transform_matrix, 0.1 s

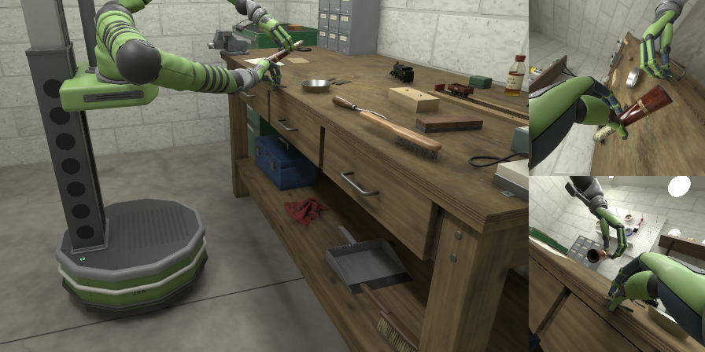R 580 -254 908, 66 44 -61, 50 34 80, 9, tips 15 29 146, 24 54 144, 7 54 144. L 673 -129 1008, 58 -18 -80, -5 97 -25, 23, tips 15 -24 147, 23 -62 144, 6 -62 144. Camera 90 -1688 1230, 27 87 -41, 95 -30 -1
right matrix: -0.559 0.503 0.659 0.580 0.829 0.338 0.445 -0.254 0.001 0.795 -0.606 0.908; gripper: 0.009; thumb: 0.015 0.029 0.146; index: 0.024 0.054 0.144; middle: 0.007 0.054 0.144
left matrix: -0.816 -0.051 0.575 0.673 -0.185 0.967 -0.176 -0.129 -0.547 -0.250 -0.799 1.008; gripper: 0.023; thumb: 0.015 -0.024 0.147; index: 0.023 -0.062 0.144; middle: 0.006 -0.062 0.144

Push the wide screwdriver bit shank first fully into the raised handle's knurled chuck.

right matrix: -0.558 0.504 0.659 0.581 0.830 0.338 0.444 -0.253 0.001 0.795 -0.607 0.906; gripper: 0.010; thumb: 0.014 0.028 0.147
left matrix: -0.816 -0.051 0.576 0.673 -0.186 0.966 -0.177 -0.129 -0.547 -0.252 -0.798 1.009; gripper: 0.008; thumb: 0.017 -0.047 0.146; index: 0.021 -0.045 0.137; middle: 0.006 -0.052 0.140
